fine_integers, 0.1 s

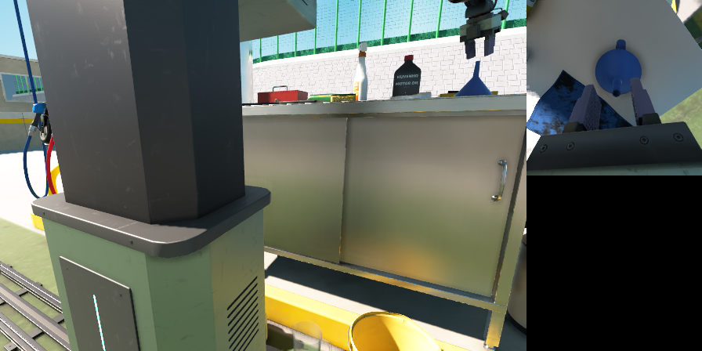R 783 -517 1052, 25 -18 -95, -58 -81 0, 42. Base. Camera -429 -312 848, 86 47 -22, 48 -88 -2
78329,-51745,105178,28678,-9159,4546,4181,0,0,0

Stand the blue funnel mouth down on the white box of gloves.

78346,-51756,102324,28697,-9165,4494,4181,3,18,0
